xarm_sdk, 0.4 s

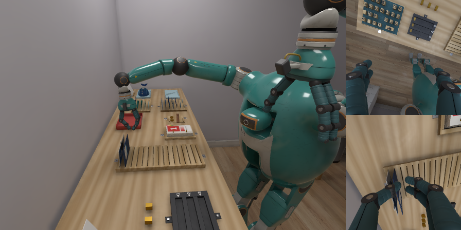R 613 -311 146, -8 13 -99, -92 36 12, 7, tips 0 -13 145, 12 11 146, -12 12 147. L 328 292 407, 0 0 -100, 0 -100 0, 126, tips 0 75 145, 12 -74 147, -12 -74 147. Base. Camera 707 560 580, -31 -86 -40, -94 34 0
right.set_servo_cartesian([613.4, -310.9, 145.9, 172.9, 5.2, -112.2])
right.set_gripper_position(50)
right.move_thumb(0.0, -12.9, 145.0)
right.move_index(11.5, 11.4, 146.2)
right.move_middle(-11.5, 11.7, 146.8)
left.set_servo_cartesian([327.9, 292.0, 407.2, -179.9, -0.1, 0.0])
left.set_gripper_position(850)
left.move_thumb(0.0, 75.1, 145.4)
left.move_index(11.5, -74.1, 146.5)
left.move_middle(-11.5, -74.1, 146.5)
base.move(0.0, 0.0, 0.0)

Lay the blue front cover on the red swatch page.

right.set_servo_cartesian([648.5, -272.1, 135.6, 179.0, -0.4, -105.1])
right.set_gripper_position(47)
right.move_index(11.5, 11.5, 146.2)
right.move_middle(-11.5, 11.8, 146.8)
left.set_servo_cartesian([327.9, 292.0, 406.6, -180.0, 0.0, 0.0])
base.move(0.0, -0.2, 0.0)
